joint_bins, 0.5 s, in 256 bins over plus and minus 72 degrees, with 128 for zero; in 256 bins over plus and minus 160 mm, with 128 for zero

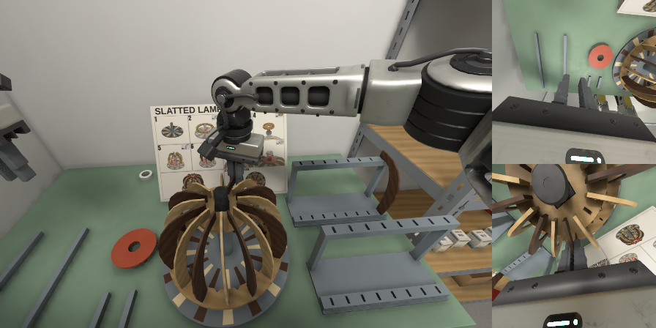R joints 101 2 -103 71 -75 81 -99, 475 42 181, 0 1 -100, 26 97 1, 4. L joints 133 78 -119 102 -79 102 22, 379 420 271, 0 0 -100, -2 -100 0, 18. Torso joints 421. Base. Head 2 38. Camera 126 4 506, 78 3 -62, 4 -100 0

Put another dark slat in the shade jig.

128 128 128 128 128 128 128 51 128 128 128 128 128 128 128 43 128 128 128 128 128 128
